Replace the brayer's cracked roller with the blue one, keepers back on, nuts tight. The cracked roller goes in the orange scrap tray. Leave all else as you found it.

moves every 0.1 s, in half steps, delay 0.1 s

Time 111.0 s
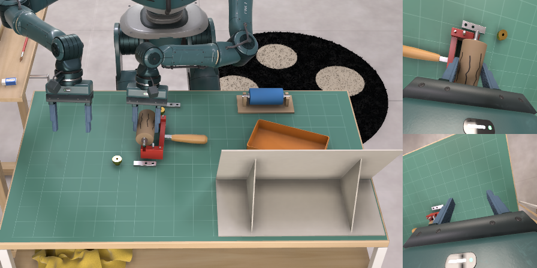C544 R421801563500593463400503506074e377762642 L468826592496593463400497503049e534794647

L500478500
hold
hold
L500474500499492502500
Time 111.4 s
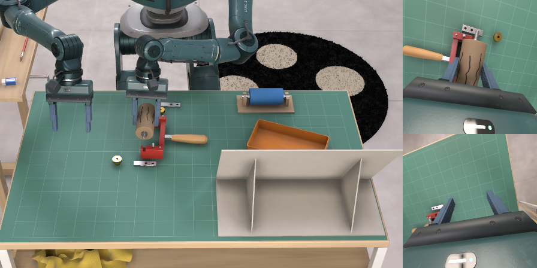C544 R422801563500593463400503506074e377762642 L468822592496593463400497503049e534792646

L507452499498484504500e501470489
L535452499495476504500e528466490
L569468495495468504500e552480497
L592484491497466505500e573484504
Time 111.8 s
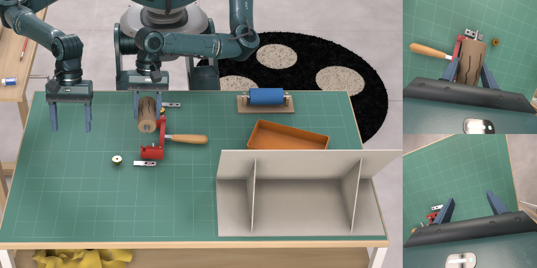C544 R421801563500593463400503506074e377762642 L473814592499592460401494489049e540787645

L601494492497468505500e579490510
L605496492497468505500
L605500492497468505500
L605500492497466505500
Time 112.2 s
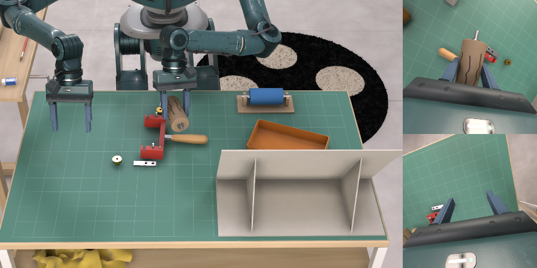C544 R422801563500593463400503506074e377762642 L491813590504591459406490469049e552786647

L605498492497466505500
L605498492497468505500
L605498492495468504500
L604498494495468504500
